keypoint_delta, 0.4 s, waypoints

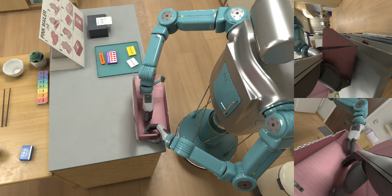R 35 1070 464, -13 99 -1, 10 0 -100, 81, tips 15 -1 124, 21 95 125, 5 95 125. L 44 1067 329, -74 67 -7, 9 -1 -100, 19, tips 16 -31 123, 21 -67 125, 4 -64 124. Base. Camera 1907, 3 89 45, 100 -4 0

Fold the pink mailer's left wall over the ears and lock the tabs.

R502516500500495498498505530t500500500i502485501m500501500 L476481494540537519544538481t502470488i500523492m501514495 B500500500
